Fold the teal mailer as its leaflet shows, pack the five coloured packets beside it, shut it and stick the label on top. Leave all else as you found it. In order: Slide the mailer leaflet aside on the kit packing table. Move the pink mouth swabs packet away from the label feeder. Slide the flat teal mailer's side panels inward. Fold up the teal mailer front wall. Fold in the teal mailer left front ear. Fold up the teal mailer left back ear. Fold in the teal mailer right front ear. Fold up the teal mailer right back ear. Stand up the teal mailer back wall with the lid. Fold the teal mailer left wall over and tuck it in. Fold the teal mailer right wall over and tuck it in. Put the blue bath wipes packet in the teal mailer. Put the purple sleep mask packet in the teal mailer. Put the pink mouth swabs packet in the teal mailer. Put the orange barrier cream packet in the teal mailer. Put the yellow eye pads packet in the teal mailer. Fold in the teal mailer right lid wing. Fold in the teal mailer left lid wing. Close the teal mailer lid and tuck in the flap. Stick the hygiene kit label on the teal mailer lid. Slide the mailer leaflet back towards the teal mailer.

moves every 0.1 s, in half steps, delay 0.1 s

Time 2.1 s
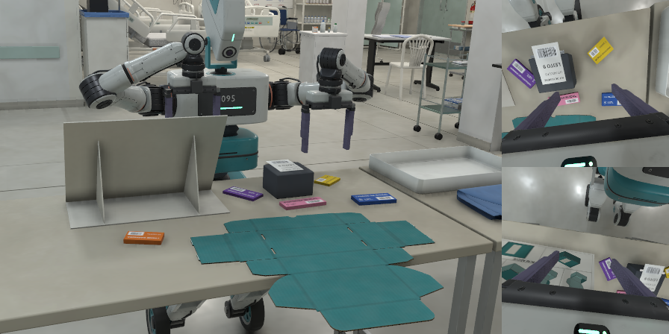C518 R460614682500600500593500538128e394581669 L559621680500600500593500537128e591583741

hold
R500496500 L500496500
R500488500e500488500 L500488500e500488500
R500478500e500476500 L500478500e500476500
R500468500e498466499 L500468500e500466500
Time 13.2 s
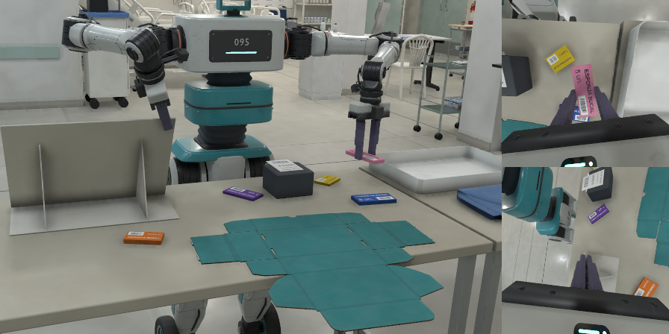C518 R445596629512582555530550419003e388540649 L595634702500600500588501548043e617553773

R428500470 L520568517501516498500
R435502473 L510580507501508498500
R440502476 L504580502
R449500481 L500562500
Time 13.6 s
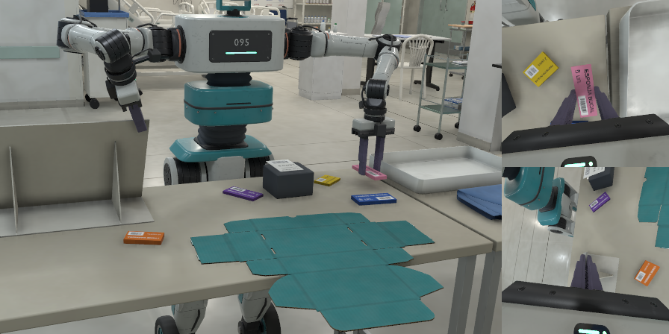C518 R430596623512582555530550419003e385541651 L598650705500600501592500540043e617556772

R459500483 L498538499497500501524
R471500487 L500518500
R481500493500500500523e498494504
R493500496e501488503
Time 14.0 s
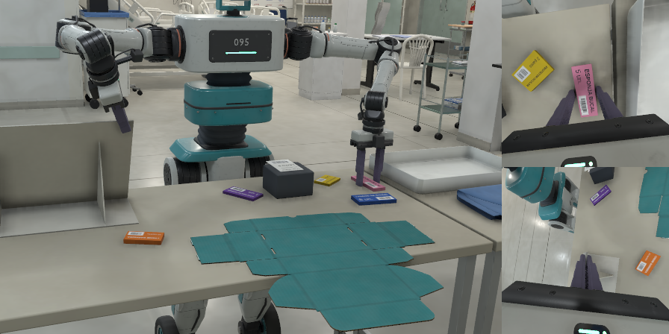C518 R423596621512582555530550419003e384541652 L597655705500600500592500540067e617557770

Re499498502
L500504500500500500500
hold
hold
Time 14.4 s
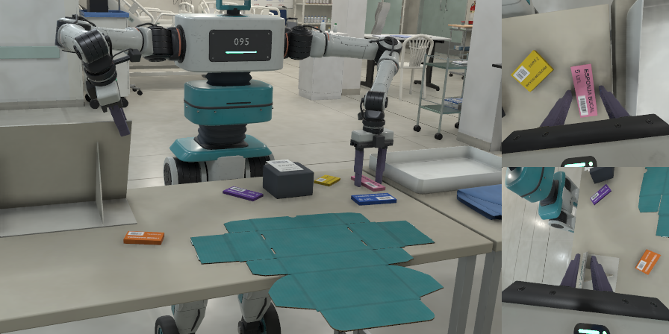C518 R423596620512582555530550419026e384541652 L597655705500600500592500540067e617557770

L500498500
L500474500
R501498498 L502442496498498499472
R497486492e511480497 L502408487492498494500
R496472482500500500504e524458492 L503390472487496491500
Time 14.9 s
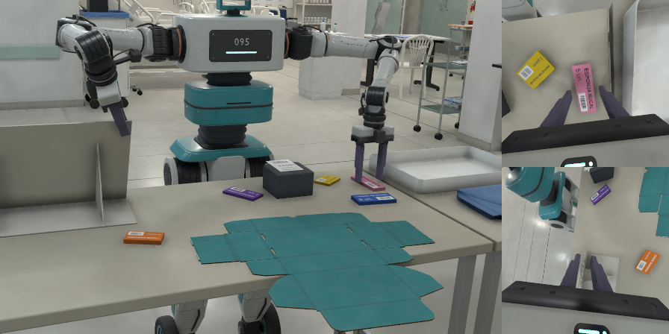C518 R423595620512582556530550419026e385539651 L598647704501600499591500541067e616554775

R494458472e541438490 L505400455485494490500
R498450461496498498514e559430485 L507426438485494490500
R520452431480486494500e570446482 L508456419485496490500
R545460408463472492500 L509478403484496492500e511490431
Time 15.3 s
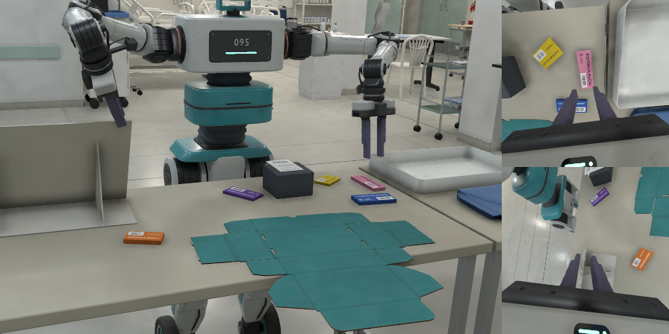C518 R422586612513584553532547418026e397526648 L599627693509599487590498545039e617552771

R563480404456464493500 L508488396484496492500e504492426
R570500408454462494500 L507492395484496492500e501494424
R576526418454460497500e532500490 L507492395484496492500
R585546427455460500500e521506490 L508492396484496492500
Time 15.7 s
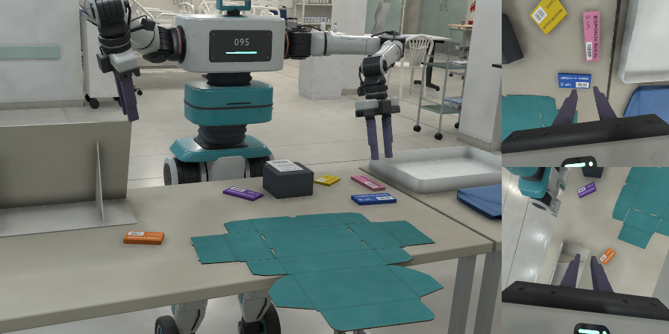C518 R436582592507596527556519419040e409523645 L601625671516596477588497548039e617551754

R589558431456460502500 L508492396484496492500
R591560432456460502500 L507492398484496492500
R587558437458462503500 L507492398482496491500
R584554442461464505500 L507492398483496489500
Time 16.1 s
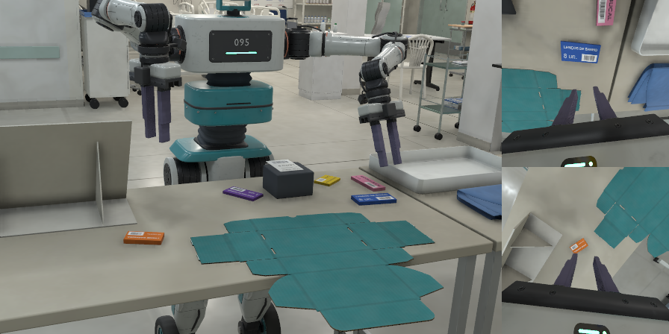C518 R455594578501600497578497437040e415525643 L602623648522592467586497551039e614551738

R581550443462466508500e537522485 L507492395484496492500
R578550444464468513500e543530486 L508492396484498492500
R575548446466470514500e554526487 L508492396482498491500
R573544450468470515500 L508492396482496491500
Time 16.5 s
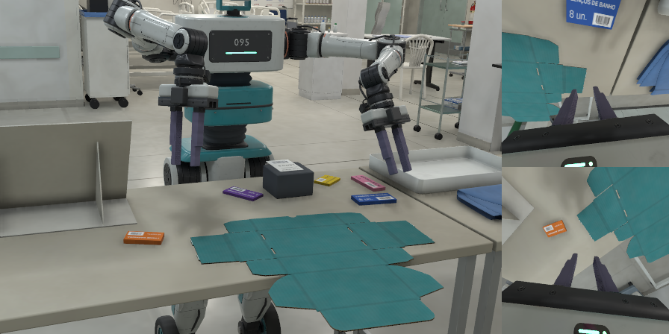C518 R471605565497596471591491460040e425530640 L604621626529586458585498553039e608553723

R572542452468470515500e558530492 L507490398484496492500
R572542452468472515500e556544493 L507490398484496492500
R572542452468472515500 L509492399483496489500
R568540456470474514500 L509492399483496489500
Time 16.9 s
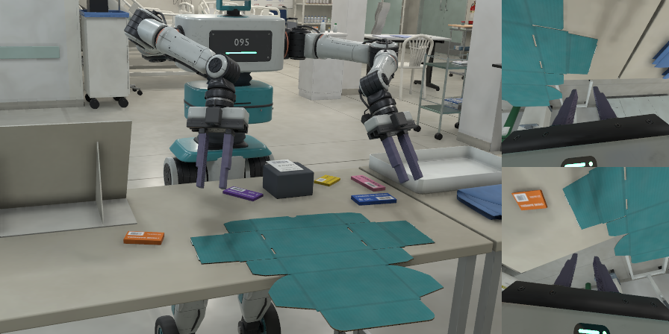C518 R486613555494586449598496482040e439538639 L605619603535579449583499556039e597555708

R545526474482482509500 L509490399482496491500
R518510491492494503500 L508492405484498492500
L503494441
L502498479495500497500
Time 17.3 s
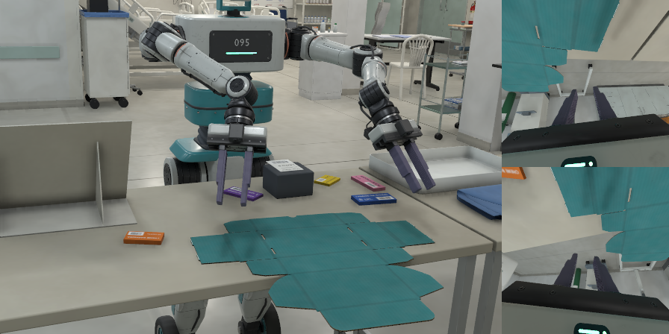C518 R494617549495579439600500492040e444542639 L607617583541571442581500558039e582559695

hold
hold
hold
hold
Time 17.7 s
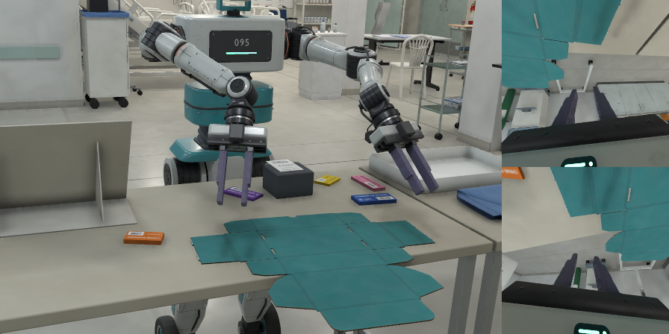C518 R494617550495579438600500492040e444542639 L607617582542569441581500558039e583559696

R497502501
hold
hold
hold
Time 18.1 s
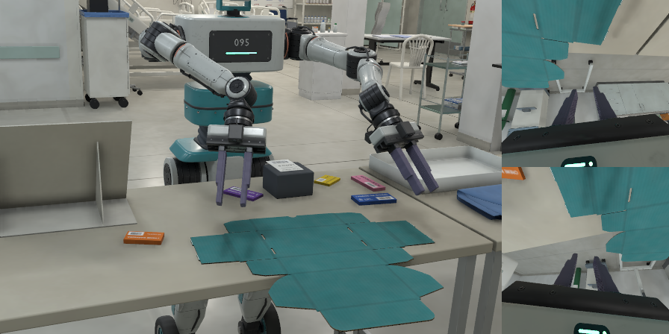C518 R494618550495579438600500492040e444542639 L607617582542569441581500558039e583559696

R500504500e494510499 L500504500
R500516500e495522497 L500514500e499514497
R498532499e498532499 L498530499e497526496
R501544498e502540501 L500544500e497536496
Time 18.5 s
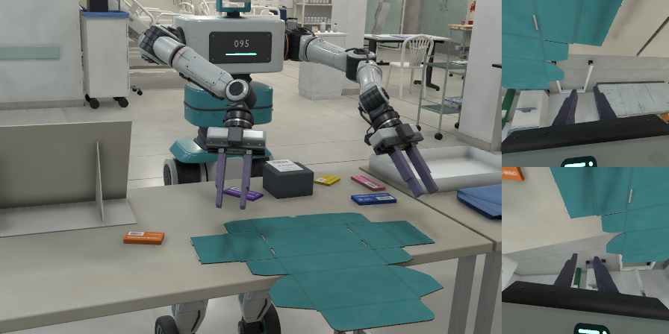C518 R493621550495579439600500492040e443546639 L607621582542569441581500558039e582562696

R502546501e502540501 L500544500e499542497
R502542501e500540500 L500542500e499540497
R500536500e500536500 L500536500e499536497
R498532499e500532500 L500530500e501532498
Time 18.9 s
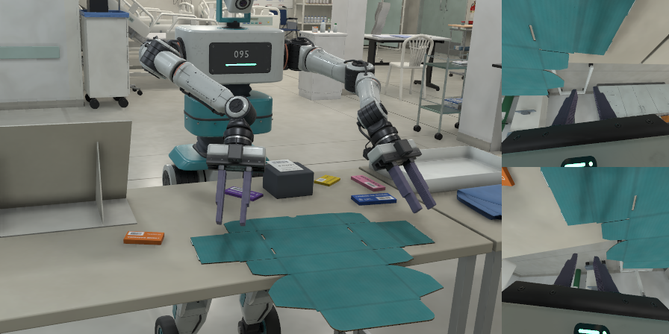C518 R494631550495579438600500492040e443555639 L607630582542569441581500558039e582571695

R500532500e500532500 L500532500e501536498
R502534501e500536500 L500534500e501536498
R500538500e500538500 L500538500e499536497
R500536500e500536500 L500536500e499536497
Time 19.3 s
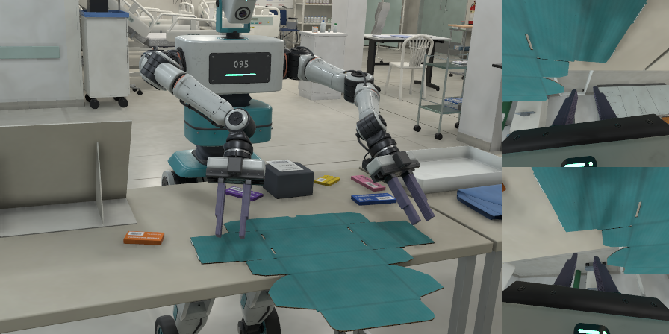C518 R494638550495579438600500492040e443562639 L607638582542569441581500558039e582578695

R500528500e498530499 L500528500e501532498
Re497518501 Le503520499
hold
hold
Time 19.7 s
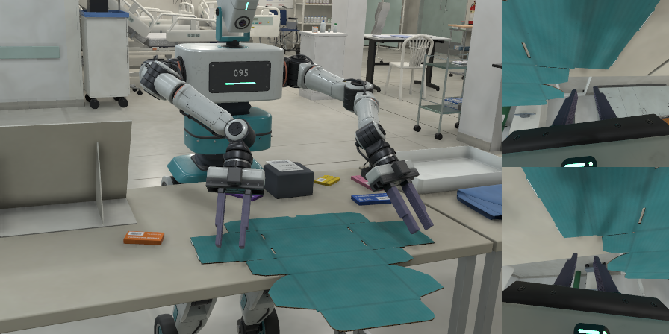C518 R494642550495579438600500492040e443567639 L607641582542569441581500558039e582583696

hold
hold
R501524503 L501526503
R502544505 L503546504503500499500
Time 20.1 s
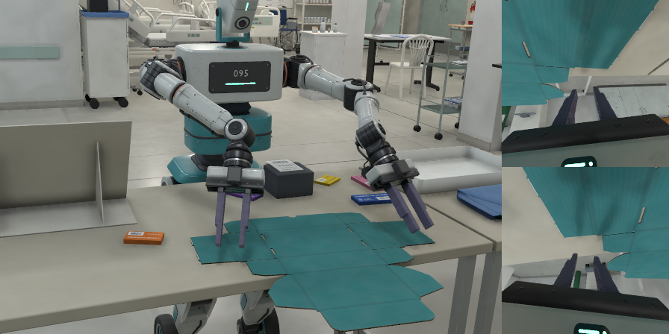C518 R494643550495579438600500492040e443567639 L607643582542569441581500558039e582584696

R503548504502500501500 L502550501
R502540501 L500540500500500500500
R501532503 L499530502
R503526504 L496526503
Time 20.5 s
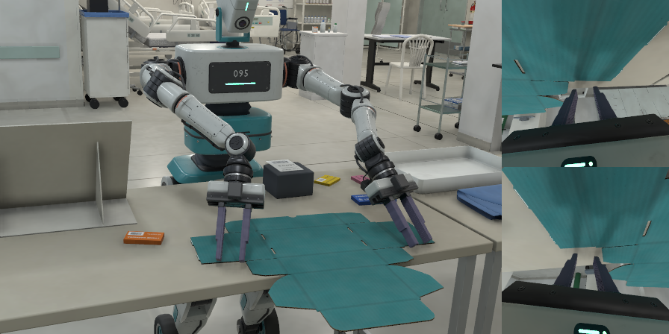C518 R494653550495579439600500492040e445573639 L608652582542570442581500558039e580588695

R504516509e496512500 L491516504
R505510512e489510499 L486512509
R505510521502498501500 L481512519502498501500
R503510529503496499500 L476512530504498502500
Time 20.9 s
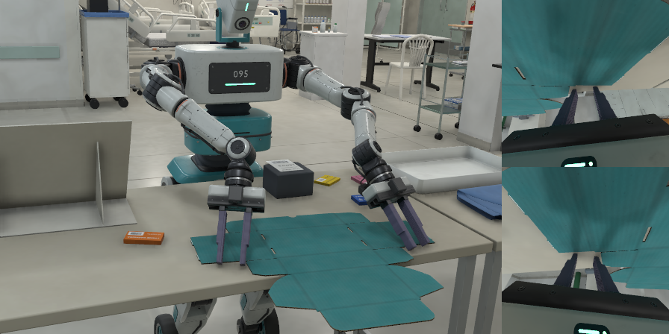C518 R495653552495578438600500492040e444574639 L606653584544568441580500559039e582588696

R497510537503494499500 L475512548505498503500
R492512541504494500500 L475512561507496504500
R487512547506494501500 L475512570505494503500
R485512551506494501500 L476512573504492505500
